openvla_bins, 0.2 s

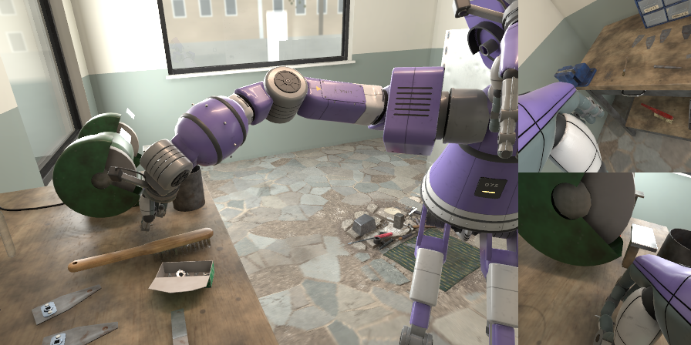R -254 123 718, -28 91 30, -21 -36 91, 0, tips 18 39 106, 19 51 108, 7 44 67, -10 41 60. L 311 -48 410, 5 93 37, 45 -36 82, 96, tips 15 12 123, 21 -106 124, 4 -106 125, -13 -107 122. Camera 1291, -6 -93 -37

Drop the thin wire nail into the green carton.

132 127 123 129 125 124 1 128 128 128 128 128 128 128 128 128 128 128 128 128 128 128 128 128 128 255 128 128 128 128 128 128 128 128 128 128 128 128
